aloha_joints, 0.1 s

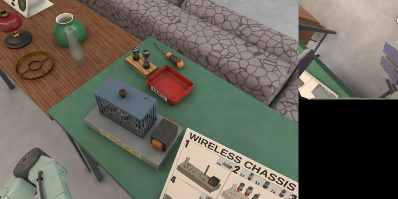R joints -37 82 50 122 -105 -104 -138, 583 -183 141, 3 -40 -91, -76 58 -28, 120. Torso joints 595. Base. Camera 662 -210 833, 32 49 -81, 83 -56 -2
[-0.640, 1.438, 0.871, 2.125, -1.838, -1.814, -2.405, 1.00, 0.595, 0.000, 0.000, 0.000]

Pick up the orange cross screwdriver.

[-0.647, 1.419, 0.886, 2.139, -1.820, -1.809, -2.400, 1.00, 0.621, 0.000, 0.000, 0.000]
